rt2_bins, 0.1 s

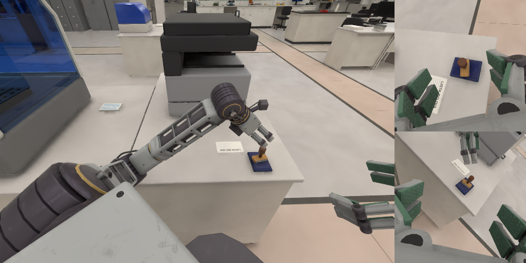R 460 -39 272, 35 73 -59, 94 -27 22, 112. L 576 228 195, 63 -20 -75, -30 -95 0, 90. Camera 87 59 588, 56 53 -63, 69 -73 0

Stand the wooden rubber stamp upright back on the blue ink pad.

1 128 128 128 128 128 128 0 128 128 128 128 128 128 49
